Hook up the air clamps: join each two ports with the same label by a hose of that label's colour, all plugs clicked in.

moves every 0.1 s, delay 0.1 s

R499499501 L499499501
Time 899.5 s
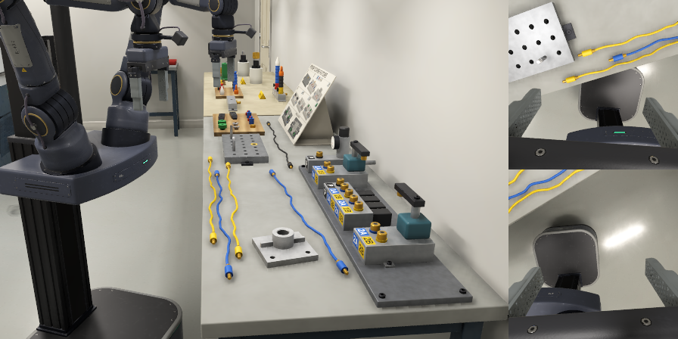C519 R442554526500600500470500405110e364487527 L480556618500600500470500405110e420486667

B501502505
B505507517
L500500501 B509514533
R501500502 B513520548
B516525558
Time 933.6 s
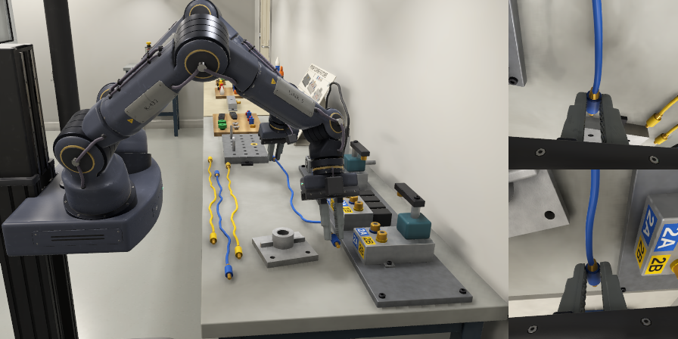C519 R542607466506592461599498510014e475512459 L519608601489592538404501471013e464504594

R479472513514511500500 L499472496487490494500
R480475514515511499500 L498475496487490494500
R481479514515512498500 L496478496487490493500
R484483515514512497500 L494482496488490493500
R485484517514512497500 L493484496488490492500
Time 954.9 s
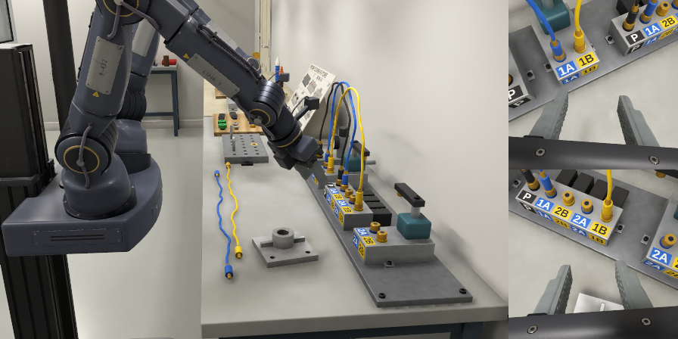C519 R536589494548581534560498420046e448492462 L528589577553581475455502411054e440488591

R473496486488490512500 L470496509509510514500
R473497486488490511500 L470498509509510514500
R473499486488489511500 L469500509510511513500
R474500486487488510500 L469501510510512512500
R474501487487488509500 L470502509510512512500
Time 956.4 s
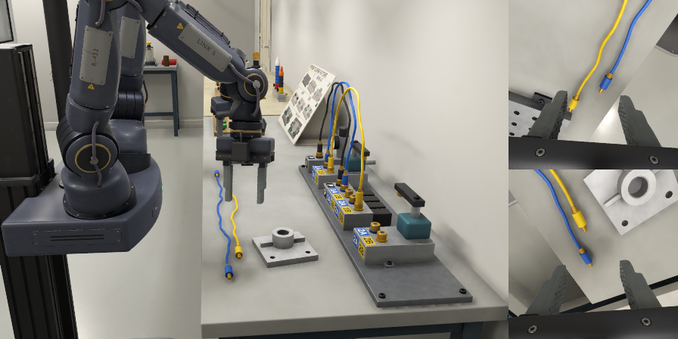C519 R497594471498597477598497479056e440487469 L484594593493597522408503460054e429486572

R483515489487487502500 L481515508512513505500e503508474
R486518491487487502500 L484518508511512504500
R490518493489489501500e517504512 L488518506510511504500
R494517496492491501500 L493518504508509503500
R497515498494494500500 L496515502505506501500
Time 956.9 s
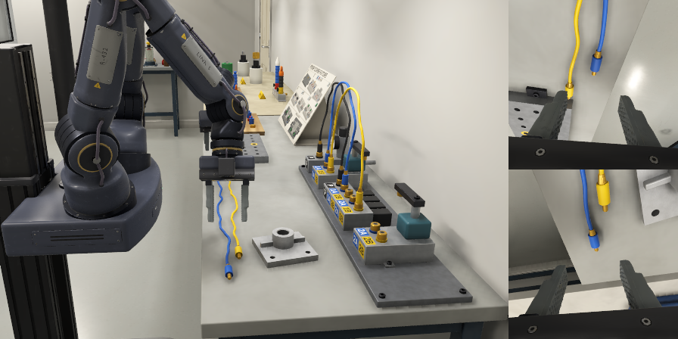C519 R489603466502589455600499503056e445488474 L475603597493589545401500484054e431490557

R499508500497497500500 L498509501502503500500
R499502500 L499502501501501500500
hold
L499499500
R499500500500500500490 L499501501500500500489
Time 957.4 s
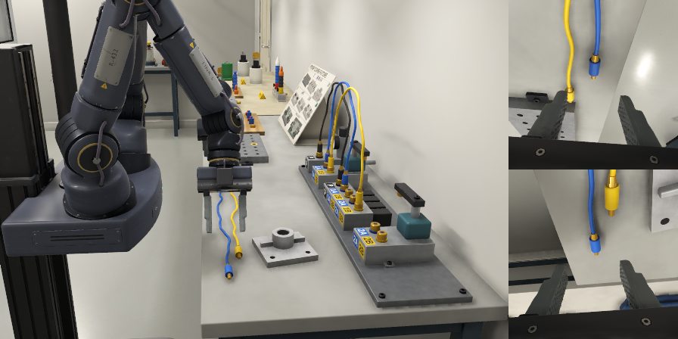C519 R489607465504587450600500509056e450489477 L474607597495586550401500490054e433494552

R500504495500499500500 L499506504
R501511489500499500473 L498513507500500500474
R502519483500498500500 L498522509
R503525481500498500472 L498528510500499500500
R502527487 L498528507
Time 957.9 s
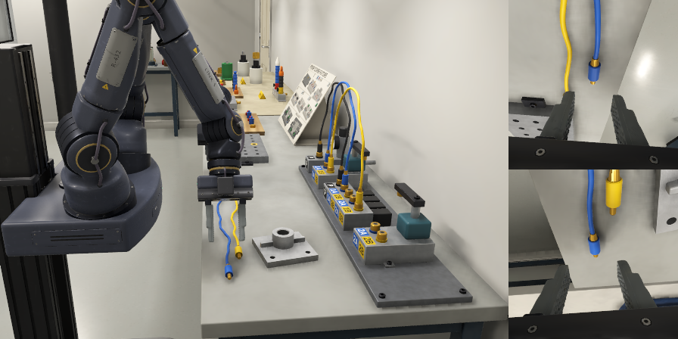C519 R490612461505587451599500510043e454491478 L474613600495586550401500490032e439497551

R501526495 L499524502
R499520499 L499517500
R498511500 L499510500
R498506501 L498505501
R499503501 L499503501
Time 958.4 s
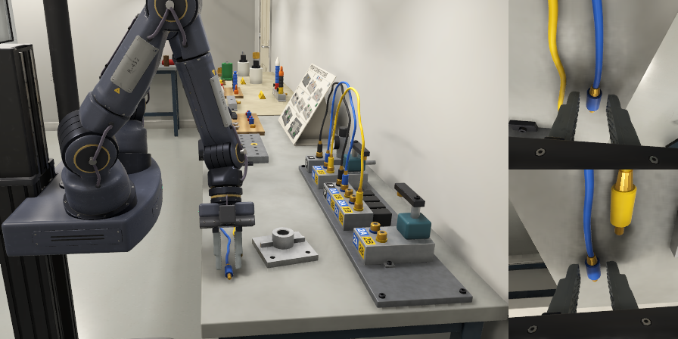C519 R490624457505587451599501511028e466498483 L474624601494586550401500489028e449505547

hold
hold
R499500500500499499472 L499499500500500500471
hold
R499499501500500500500
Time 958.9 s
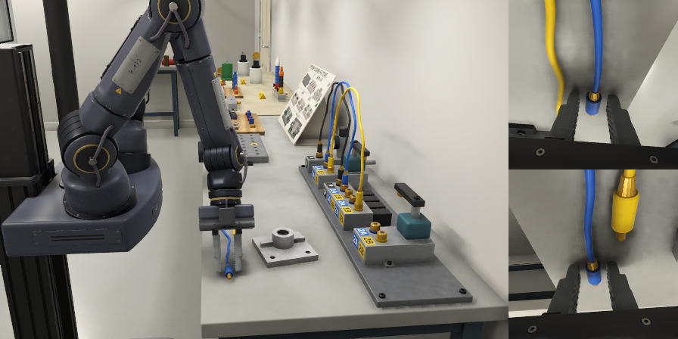C519 R490625457506587451599500512028e467498484 L474625601494586550401500489028e450505547

hold
hold
hold
hold
hold
hold
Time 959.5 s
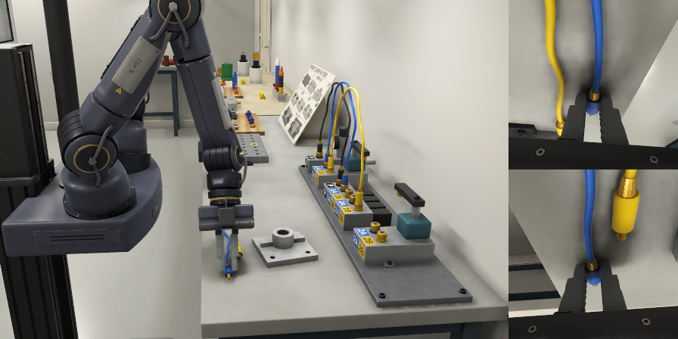C519 R490625457506587451599500512014e466498484 L474625601494586550401500489013e450505547

hold
R499500501
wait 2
R499490502 L499490499499500499500
R499479504501501500500 L500479497498499499500e482484507
R501467505504503500500 L503468493496497499500e474475517
R505461505507506500500 L507461489493494498500e470470530
R508460504511509500500 L511460487489491497500e471470539
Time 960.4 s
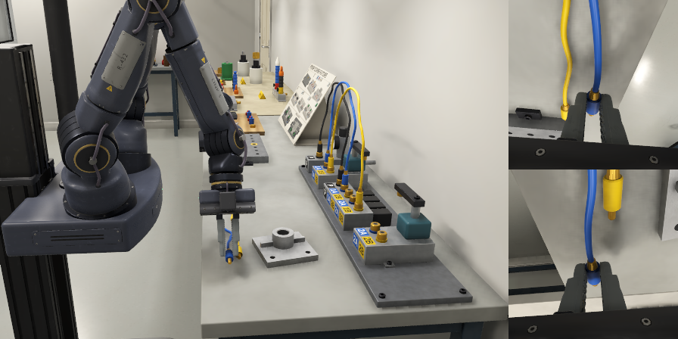C519 R491613459504589455600499507014e453491475 L476612598494590544401501484013e439495555

R510464503514511500500 L513464486486489496500e476476540
R513468503515512499500 L516468484485488496500e481483536
R514472503515512498500 L518471482485488495500
R515476502515512497500 L519475481486488494500
R515480502515512497500 L520480480487488493500
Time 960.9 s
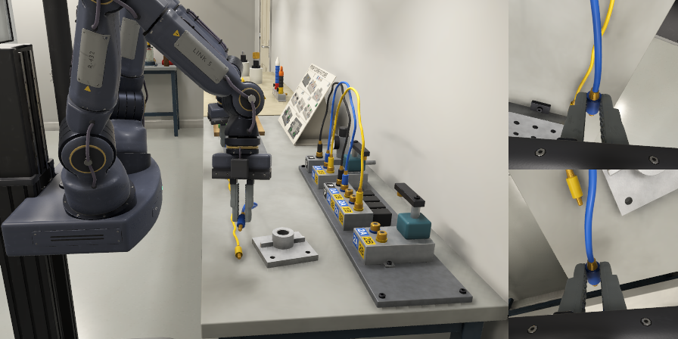C519 R498597460499598478599498487014e441488465 L483597590494598520406502465013e430486571

R517482501515512496500 L522483477486488492500
R518484501515512495500 L523485476486488492500
R518487501514512495500 L524487476487488491500
R519488500514512494500 L525488475487488491500
R520490500514512494500 L525490475487489490500
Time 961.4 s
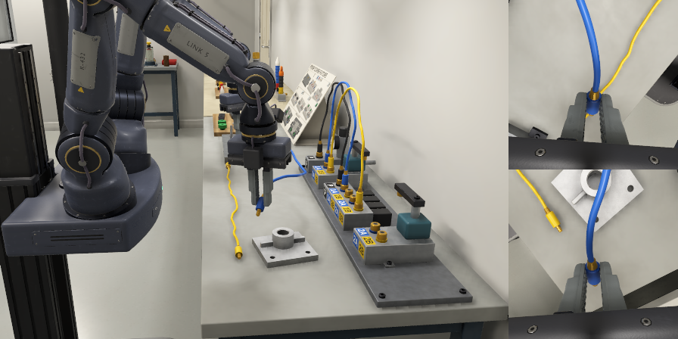C519 R509588460507599508593496462014e438489460 L498588575509599493418503442013e428485579

R520491500514512493500 L526491475488489490500
R520493501514512493500 L526493474488488490500e504501498
R520494501513511493500 L526494474488488489500e505502496
R521495500513511492500 L527495474489489488500
R522496501512512491500 L527497474490489488500
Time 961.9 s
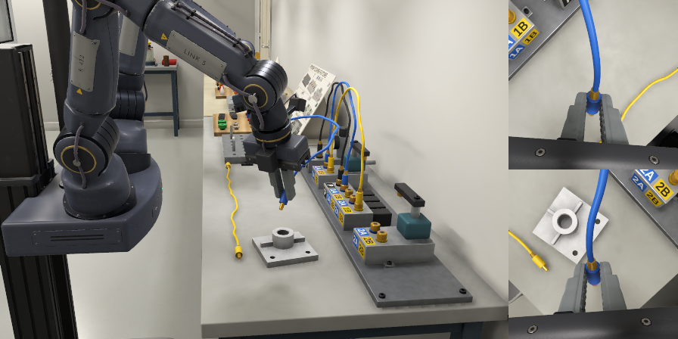C519 R521585460524593529581497442014e440490457 L512585561531592476433503425013e430485579

R523497502512512490500 L527499473490488488500
R523499502512512490500 L527501473490488487500
R523501502511512490500 L527502473491488486500
R523503503511512489500 L528504473492488486500
R524504505510511488500 L529505471493489486500
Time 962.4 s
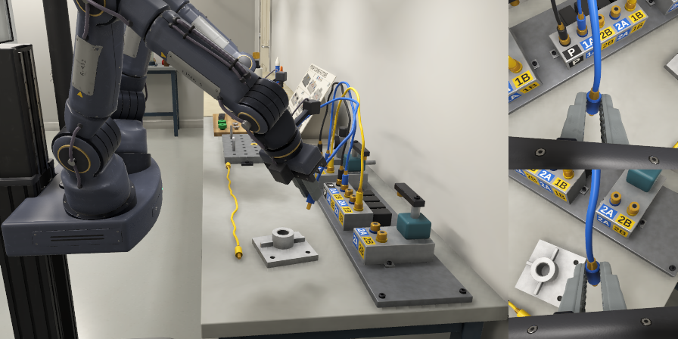C519 R533585461546580539567497426014e443493454 L526585547555579471451502413014e435487578

R526505506510511488500 L531506470493489486500
R530505510510512488500 L535506466493489486500
R532505514509512488500 L538505464494489487500
R533505521508511489500 L537505463495491488500
R534506526507510489500 L535505465497493490500
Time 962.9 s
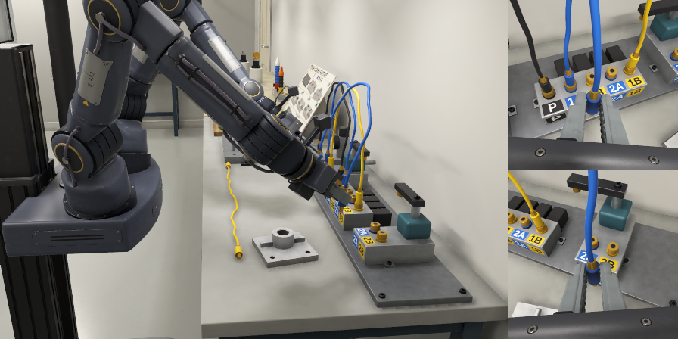C519 R549588465570560539549499413014e449499448 L545589529577560476470500404014e453496576

R534509527505508491500 L534508472498495492500
R531514524503505495500 L532513477499497494500e524530477
R526515520501503497500 L527516484499498497500
R518512513 L520514493
R508506506e514506508 L510508498
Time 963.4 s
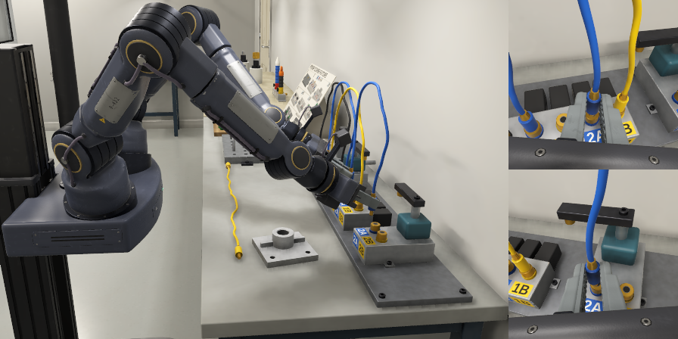C519 R567596477580550534539500408014e465512443 L563596516584551481478500402014e467513561

R502502503e507502505
hold
L498499501500500499500
hold
hold
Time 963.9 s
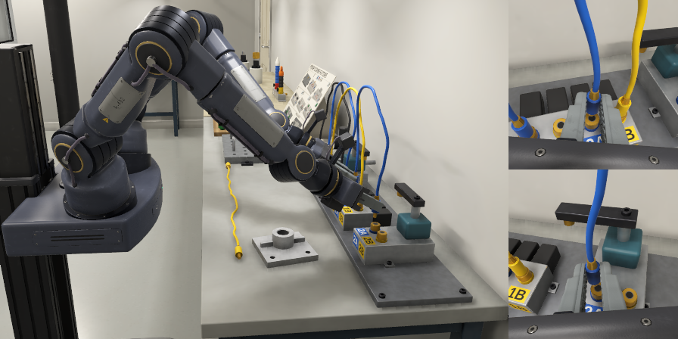C519 R568597477580550534539500408014e466512445 L564597515584550481478500402014e468514561

hold
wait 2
L499498501
hold
hold
R500503500501500499500 L499502501500500499500
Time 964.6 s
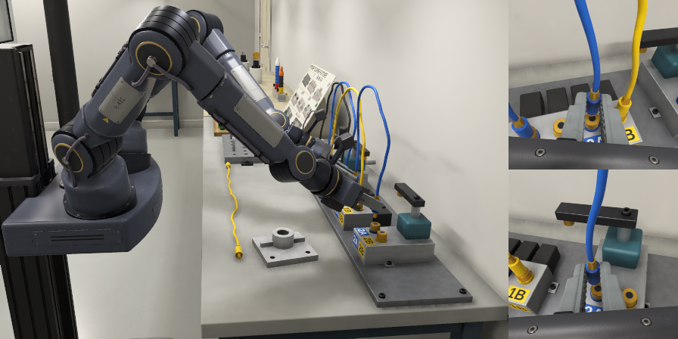C519 R568597477580550534539500408014e466512445 L564597515584550481478500402014e468514561

R500507499501500498500 L498506500500500498500
R500508499501500498500 L498508500499500498500
R499506501e507503505 L499507501
R499506501e507502507 L499506501
R499507502e507503507 L499506501
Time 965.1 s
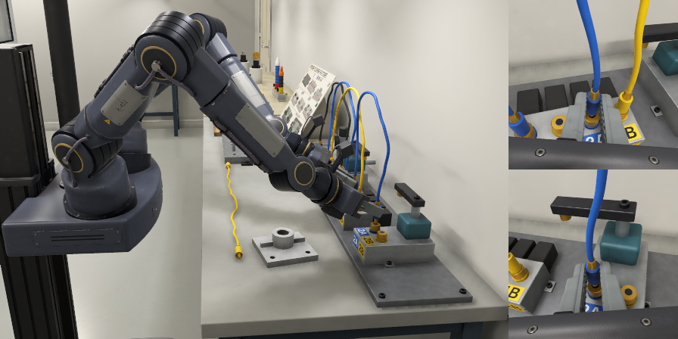C519 R568601477581548535539500408014e469514446 L564601515585548480478500403014e471516562

R498511502500500501500 L498513502501500501500
R498518502500500503500 L498521502502500503500
R498524501500500505500 L498528502502500505500
R497530501500500506500 L497536502502500508500
R496527501499500507500 L497533503
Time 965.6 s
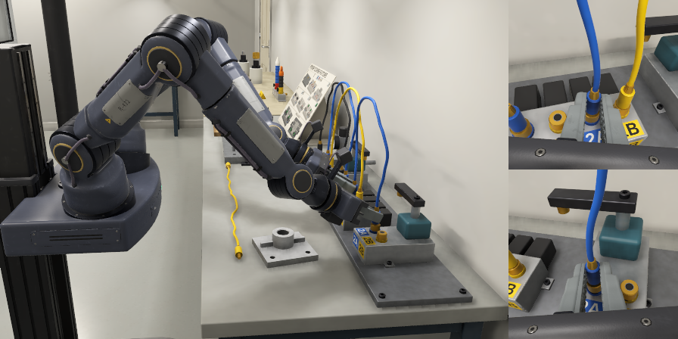C519 R568604477582546535539501408014e473517447 L564604515586547481478501402014e473520561

R496525501 L497530503
R497515501499500506500 L497516502502501506500
R498504501499500504500 L498503502501501503500
R498500501499500503500 L499497502500500502500
R498497501499500502500 L499495502500500501500
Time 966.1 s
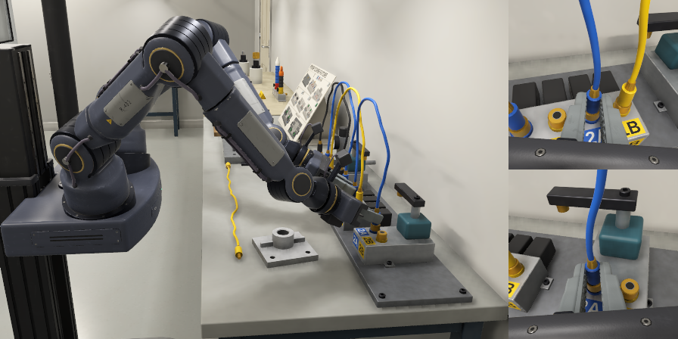C519 R568604477581546535539500408014e471516448 L564604515586547480478500403013e472519561

L499494502
R499497501499500500500
hold
hold
R498498501 L499497502
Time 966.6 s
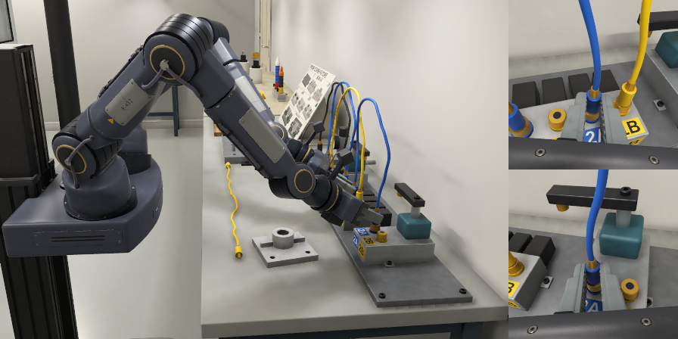C519 R568604477581548534539500408013e471515448 L564604515585549480477500403013e472518561

R498500501500500500511 L499499502500499499511
L499500502
hold
hold
hold
hold
